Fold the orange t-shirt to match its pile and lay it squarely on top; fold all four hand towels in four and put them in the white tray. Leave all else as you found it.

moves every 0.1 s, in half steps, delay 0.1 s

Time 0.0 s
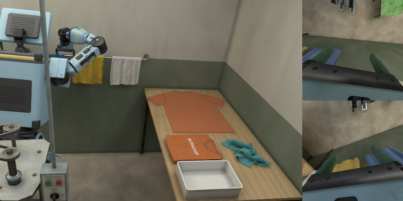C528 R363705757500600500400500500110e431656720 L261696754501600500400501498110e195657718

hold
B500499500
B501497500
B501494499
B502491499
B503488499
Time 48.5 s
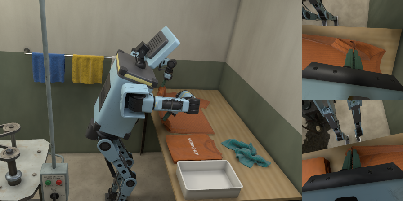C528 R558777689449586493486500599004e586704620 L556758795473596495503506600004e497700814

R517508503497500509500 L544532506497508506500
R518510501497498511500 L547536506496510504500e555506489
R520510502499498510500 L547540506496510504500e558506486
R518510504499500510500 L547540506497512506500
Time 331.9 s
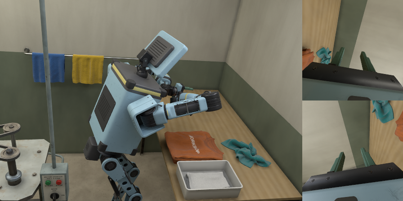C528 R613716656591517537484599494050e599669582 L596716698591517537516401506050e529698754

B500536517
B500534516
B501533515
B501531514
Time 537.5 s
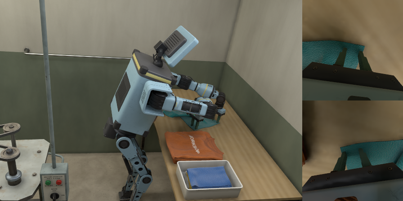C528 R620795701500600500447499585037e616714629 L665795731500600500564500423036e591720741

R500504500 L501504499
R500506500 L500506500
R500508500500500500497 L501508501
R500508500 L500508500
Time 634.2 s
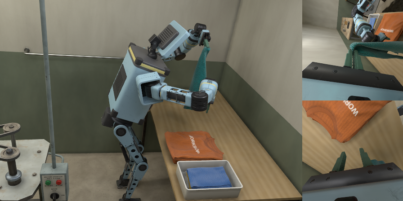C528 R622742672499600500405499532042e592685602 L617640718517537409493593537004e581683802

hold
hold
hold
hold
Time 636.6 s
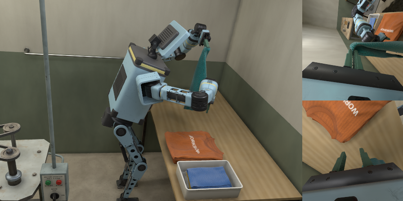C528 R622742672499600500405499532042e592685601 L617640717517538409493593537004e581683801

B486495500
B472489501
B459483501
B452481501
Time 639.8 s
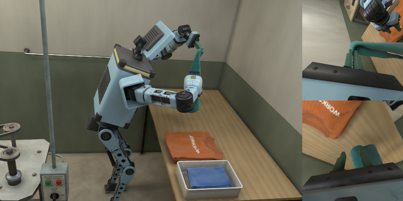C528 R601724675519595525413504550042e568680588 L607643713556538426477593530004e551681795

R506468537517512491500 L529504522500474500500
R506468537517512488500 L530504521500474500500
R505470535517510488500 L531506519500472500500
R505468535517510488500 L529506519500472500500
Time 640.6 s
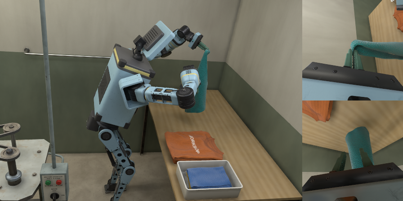C528 R603710690538582542424503565042e570676592 L620645721581538455467592518004e550677795

R502476532515512490500 L527504518499472499500e497484497
R502476532517512491500e504488513 L526504519499472499500e498482493
R499476533517510488500 L527504521500472500500
R499478530515510487500 L526500517500474500500
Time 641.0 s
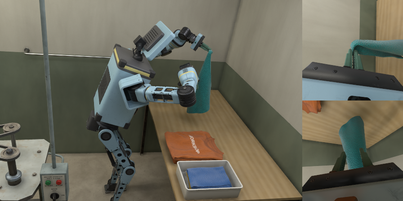C528 R604705697548574547430501571042e571674595 L625646726589537472464593511004e550674793

R499482530514512488500 L526506517500474500500
R501480531512512487500 L526504517500474500500
R499480530511510486500 L521502515500476500500
R499480527510510484500 L517502511500478500500
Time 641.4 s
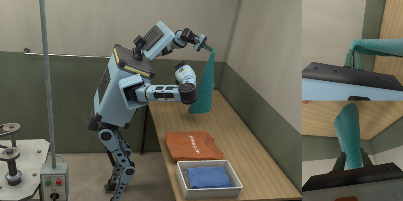C528 R603701704559564549436500577042e573673600 L631647729592538490462593504004e551672789

R499480527510512484500 L513502510500484500500
R498482528511512486500 L510502507500488500500
R498484528510512487500e511486535 L506500506
R499484527510510487500e508486538
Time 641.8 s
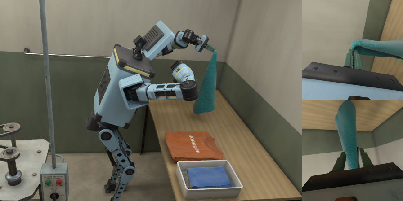C528 R603697710570554547443501582042e576671607 L633647731593538498462593501004e552671786

R499484527510510484500
R498484526511512486500
R498488526511512486500
R498488526510510487500
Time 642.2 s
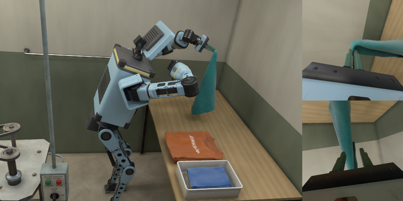C528 R603694715579542545451501587042e578669616 L633647731593538498462593501004e552671786

R498490523508508489500 L500500500
R499490518507508490500
R499494513506508491500
R499496510504506493500
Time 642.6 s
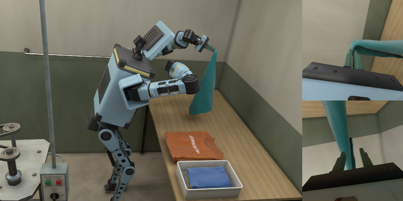C528 R603692719585534541456500590042e580669624 L633647731593538498462593501004e552671786

R499498507
R499498501501500499500
hold
hold
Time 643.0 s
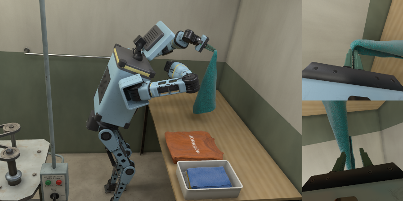C528 R602691720586532541457499590042e580669625 L633647731593538498462593501004e552671786

hold
hold
hold
hold
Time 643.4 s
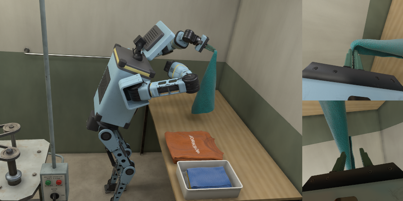C528 R602691720586532541457499590042e580669625 L633647731593538498462593501004e552671786

hold
hold
hold
hold
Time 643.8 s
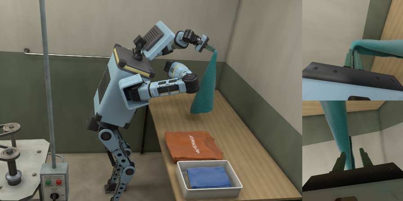C528 R602691720586532541457499590042e580669625 L633647731593538498462593501004e552671786

hold
hold
hold
hold
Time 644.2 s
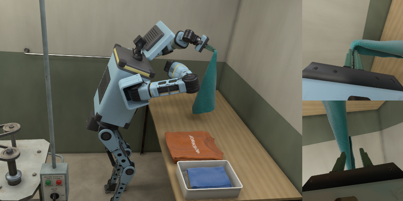C528 R602691720586532541457499590042e580669625 L633647731593538498462593501004e552671786

hold
hold
hold
hold
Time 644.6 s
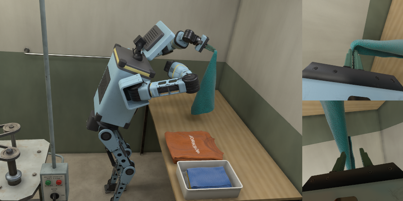C528 R602691720586532541457499590042e580669625 L633647731593538498462593501004e552671786

hold
hold
hold
hold
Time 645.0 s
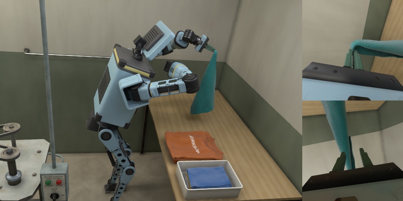C528 R602691720586532541457499590042e580669625 L633647731593538498462593501004e552671786

hold
hold
hold
hold
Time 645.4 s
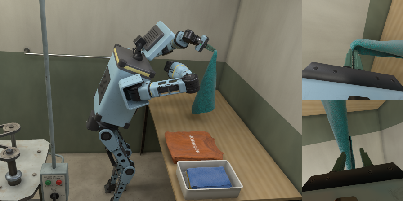C528 R602691720586532541457499590042e580669625 L633647731593538498462593501004e552671786

hold
hold
hold
hold
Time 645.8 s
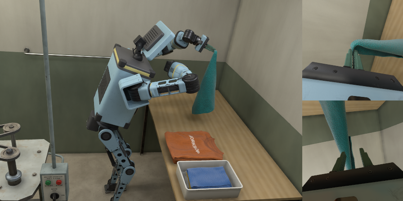C528 R602691720586532541457499590042e580669625 L633647731593538498462593501004e552671786

hold
hold
hold
hold
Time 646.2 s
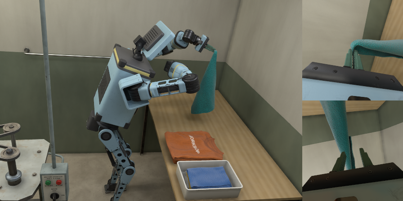C528 R602691720586532541457499590042e580669625 L633647731593538498462593501004e552671786

hold
hold
hold
hold
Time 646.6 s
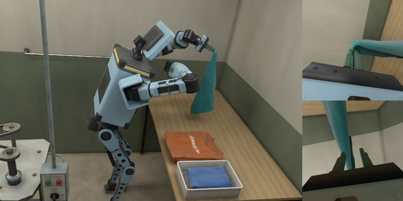C528 R602691720586532541457499590042e580669625 L633647731593538498462593501004e552671786

hold
hold
hold
hold
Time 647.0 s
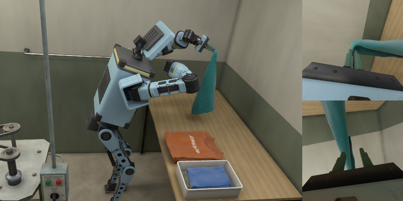C528 R602691720586532541457499590042e580669625 L633647731593538498462593501004e552671786

hold
hold
hold
hold
hold
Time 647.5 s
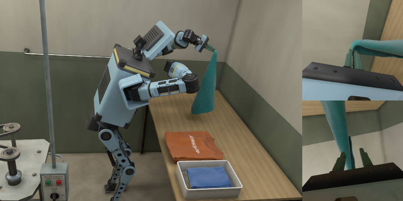C528 R602691720586532541457499590042e580669625 L633647731593538498462593501004e552671786

hold
hold
hold
hold
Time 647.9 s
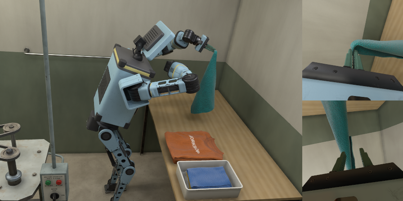C528 R602691720586532541457499590042e580669625 L633647731593538498462593501004e552671786

hold
hold
hold
hold
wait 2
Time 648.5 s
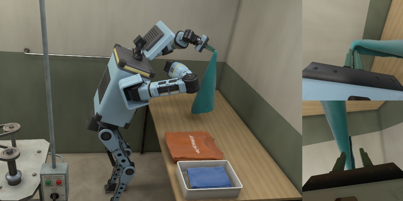C528 R602691720586532541457499590042e580669625 L633647731593538498462593501004e552671786

hold
hold
hold
hold
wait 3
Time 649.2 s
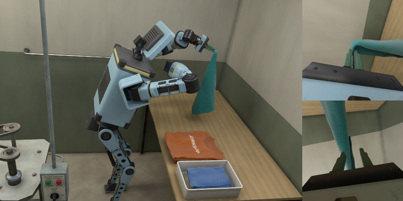C528 R602691720586532541457499590042e580669625 L633647731593538498462593501004e552671786

hold
hold
hold
hold
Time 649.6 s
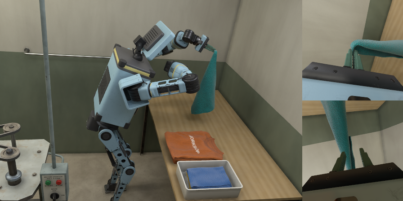C528 R602691720586532541457499590042e580669625 L633647731593538498462593501004e552671786

hold
hold
hold
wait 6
R501502504500502500497
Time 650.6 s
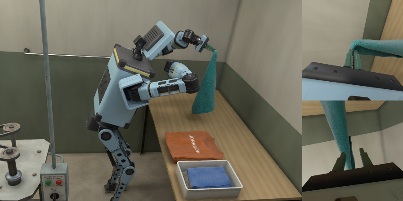C528 R602691720586532541457499590042e580669625 L633647731593538498462593501004e552671786

R503502511500506500500
R505504515500508500500e499490533
R505504518500510500500
R506504520500510500500
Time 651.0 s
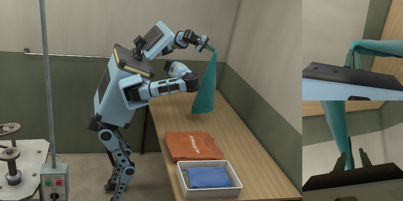C528 R603692723587531537461499592039e580668631 L633648731592538498462593501004e552671786

R509504522500512500500
R512508522500514500500
R513508521500514500500
R513508518500514500500
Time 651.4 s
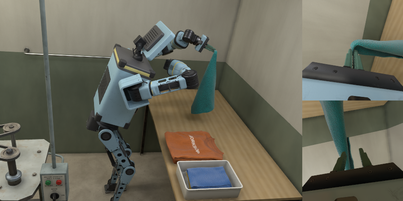C528 R605693727590532529470500595039e580668640 L633647731593538498462593501004e552671786

R514506517500514500500
R516508515500514500500
R517510514500514500497
R519510512500514500500
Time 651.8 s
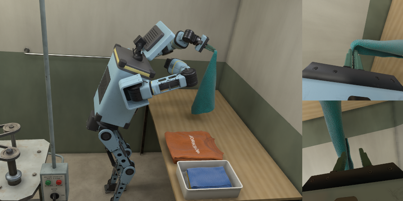C528 R609695731593532519480499598039e580669648 L633647731593538498462593501004e552671786

R521510512500512500500
R523510511500512500500e495502528
R523510508499512499500
R521508507499510499500
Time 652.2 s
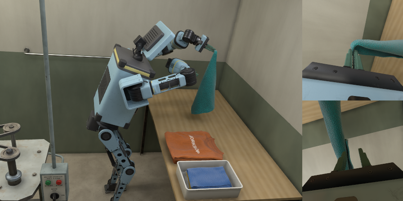C528 R613697733594532509490500600036e579670654 L633647731593538498462593501004e552671786

R521508504500508500500
R518508501500506500500
R518508498500504500500
R517506497500504500500
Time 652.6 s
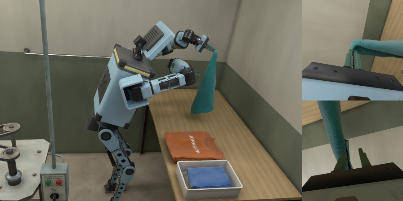C528 R618699734595532504496500600036e579672656 L633647731593538498462593501004e552671786

R516504498
R513504498
R510504496
R508504494
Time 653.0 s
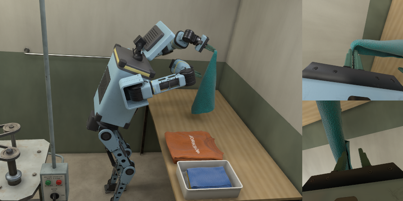C528 R621700733595532502497500600036e580673656 L633647731593538498462593501004e552671786

R504502496
R503502497
hold
hold
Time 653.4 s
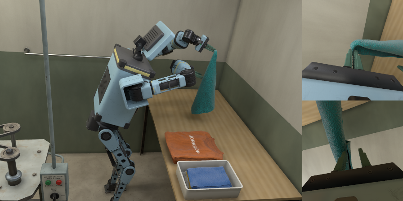C528 R622701732595531503497500600036e580674655 L633647731593538498462593501004e552671786

hold
hold
hold
hold
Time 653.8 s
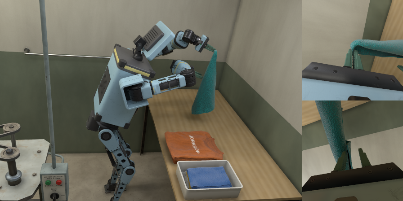C528 R622701732595532503497500600036e580674655 L633647731593538498462593501004e552671786

hold
R503500500
R507500498
R513500498
R514500500
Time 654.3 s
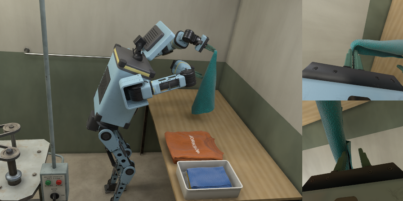C528 R623701732595531502497500600036e580674655 L633647731593538498462593501004e552671786

R514502500
R516502498e500496494
R516502498
R516500498
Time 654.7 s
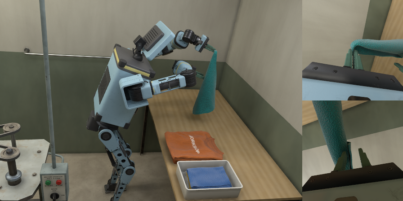C528 R627701732595531503497500600036e580674654 L633647731593538498462593501004e552671786

R516502501
R516502501
R511502500
R508502500
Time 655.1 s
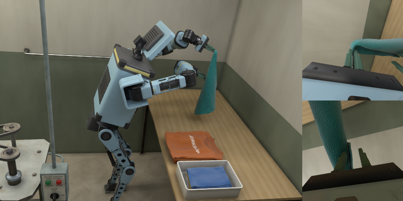C528 R630701732595532503497500600036e581675654 L633647731593538498462593501004e552671786

hold
hold
hold
hold
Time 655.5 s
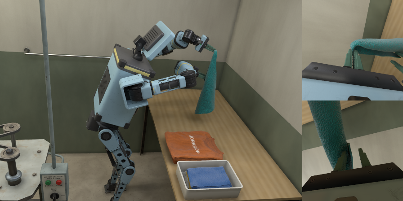C528 R630701732595531503497500600036e581675654 L633647731593538498462593501004e552671786

hold
hold
hold
hold
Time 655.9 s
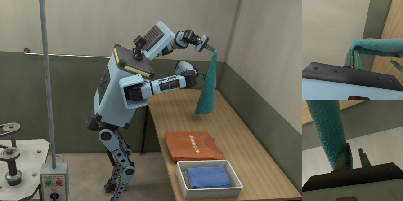C528 R630701732595531503497500600036e581675654 L633647731593538498462593501004e552671786

hold
hold
hold
hold
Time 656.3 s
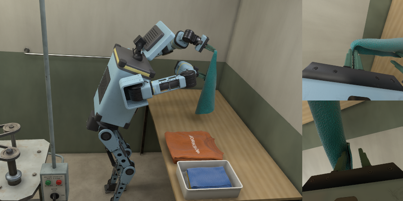C528 R630701732595531503497500600036e581675654 L633647731593538498462593501004e552671786

hold
hold
hold
hold
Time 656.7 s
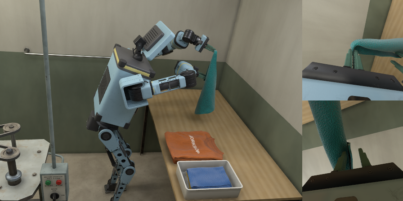C528 R630701732595531503497500600036e581675654 L633647731593538498462593501004e552671786

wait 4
R501500499500500500494
R503500500500500500488
R503500500
R501500499500500500494
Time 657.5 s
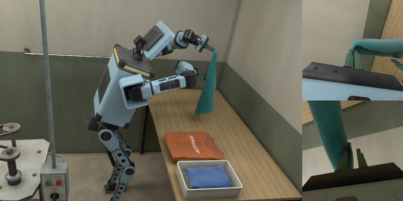C528 R631701732595531503497500600024e581675654 L633647731593538498462593501004e552671786

R501500499
R503502500500500500494
R503502500
R503500500500500500496
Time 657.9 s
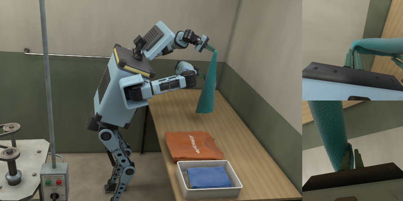C528 R631702732595531503497500600012e581675654 L633647731593538498462593501004e552671786

R501500499
R501500499500500500495
R501502499
R503500500
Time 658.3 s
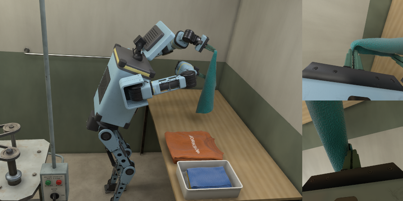C528 R631702731595531503497500600003e581675654 L633647731593538498462593501004e552671786

R503500500
hold
hold
hold
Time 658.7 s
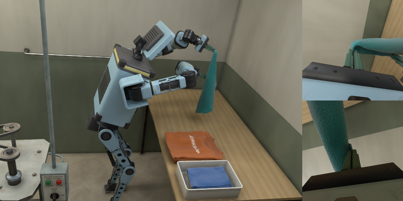C528 R632702731595531503497500600003e581675654 L633647731593538498462593501004e552671786

hold
hold
hold
hold
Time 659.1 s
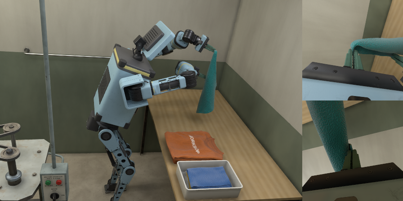C528 R632702731595531503497500600003e581675653 L633647731593538498462593501004e552671786

hold
hold
hold
hold
